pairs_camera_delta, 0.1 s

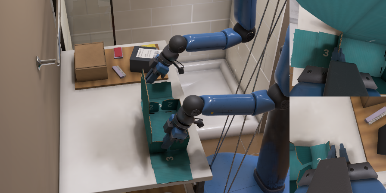R 12 -64 1822, -56 68 47, -11 -62 77, 15. L 78 184 1585, -41 68 61, -13 -70 70, 2. Base. Camera 2057, -3 -77 -64

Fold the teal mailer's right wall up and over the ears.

R: position x=+1 y=+3 z=-29 rotation rx=-2.8 ry=+0.1 rz=-0.7 grip=+39 | L: position x=+1 y=+5 z=+7 rotation rx=-2.7 ry=+0.4 rz=-0.4 grip=-2 | base forward=+0 left=+0 turn_left=+0.0
